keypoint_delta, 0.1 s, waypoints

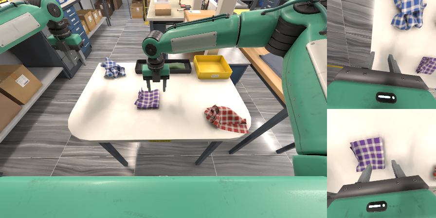R -32 402 433, 0 100 0, 100 1 7, 60. L -413 327 541, 0 100 0, 100 0 0, 41. Base. Head 0 52. Camera 488, 0 79 61, 100 0 0

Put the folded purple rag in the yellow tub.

R501510501511500501488499499 L500500500501499499501500499 B500500500 E496499
